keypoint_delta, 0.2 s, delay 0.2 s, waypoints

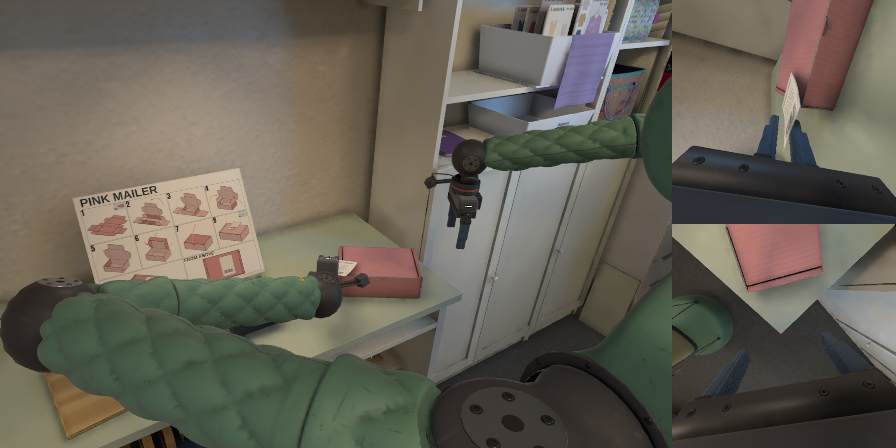R 337 604 1061, 0 100 0, 0 0 100, 100. L 16 677 978, 10 33 94, -1 94 -33, 16. Base. Camera 782, 2 49 87, 100 -4 0

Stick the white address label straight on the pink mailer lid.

R501500501498500498498501498 L500504499499496502499496501 B500500500
